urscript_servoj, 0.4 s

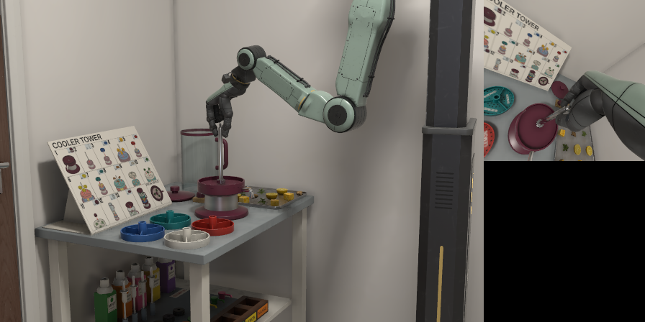R joints 12 7 116 -8 -87 10, 583 -119 271, 0 -1 -100, 91 -42 0, 9, tips 19 37 149, 22 75 150, 8 54 76, -14 52 68. Torso joints 832. Camera -238 1842 548, 35 -92 -17, -93 -36 -1
servoj([0.2157, 0.1184, 2.0250, -0.1335, -1.5107, 0.1757])
rq_move(235)
set_thumb([0.019, 0.037, 0.149])
set_index([0.022, 0.075, 0.150])
set_middle([0.008, 0.054, 0.076])
set_ring([-0.014, 0.052, 0.068])
set_torso([0.832])

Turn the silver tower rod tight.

servoj([0.3874, 0.1733, 1.9544, 0.3164, -1.5587, -0.4578])
rq_move(237)
set_thumb([0.019, 0.036, 0.149])
set_index([0.021, 0.075, 0.150])
set_middle([0.008, 0.053, 0.087])
set_ring([-0.014, 0.049, 0.078])
